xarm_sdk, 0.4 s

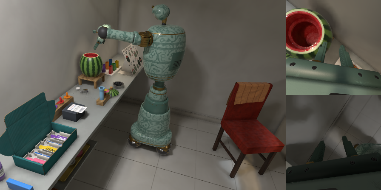R 305 -375 104, -12 -50 -86, -97 25 -1, 48. L 519 397 325, 30 42 -86, 83 -56 1, 34. Base. Camera -1041 1375 888, 58 -64 -50, -70 -71 10
right.set_servo_cartesian([304.6, -374.8, 104.3, -179.3, -31.0, -104.8])
right.set_gripper_position(372)
left.set_servo_cartesian([519.1, 396.9, 324.7, 179.1, -31.1, 56.2])
left.set_gripper_position(263)
base.move(0.0, 0.0, 0.0)

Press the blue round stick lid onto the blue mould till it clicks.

right.set_servo_cartesian([304.7, -374.8, 104.4, -179.2, -31.1, -104.8])
left.set_servo_cartesian([481.0, 475.7, 332.1, 179.6, -31.0, 64.8])
base.move(-0.1, -0.1, 0.0)
